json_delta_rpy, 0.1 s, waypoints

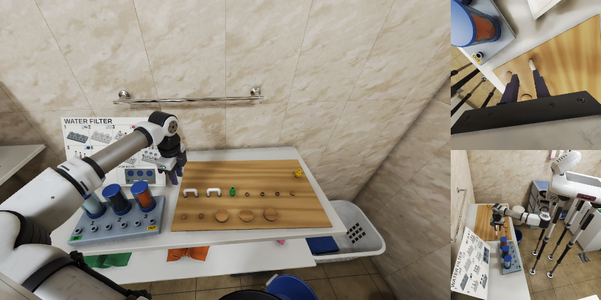R 590 341 957, -1 0 -100, 99 13 -1, 30. Base. Head 20 39. Camera 250 29 1432, 73 27 -63, 34 -94 0

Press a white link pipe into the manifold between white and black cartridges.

{"arm": {"position": {"x": 19.3, "y": -21.7, "z": -38.3}, "rotation": {"roll": 0.1, "pitch": 0.1, "yaw": 12.0}}, "base": {"forward": -0.2, "left": 0.1, "turn_left": 0.0}}
